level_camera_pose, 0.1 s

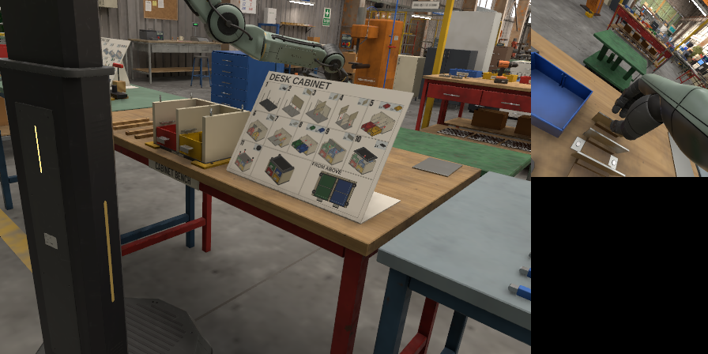R 280 294 1392, 3 100 5, 68 -5 73, 15, tips 19 39 148, 30 73 150, 8 74 150, -13 48 80. Base. Camera 1233, 2 34 94, 100 -6 0
R570573598503600505568495573015t500500500i500500500m500500500r500500500 B500500500

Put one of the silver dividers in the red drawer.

R570579598503600505568494573015r500500499
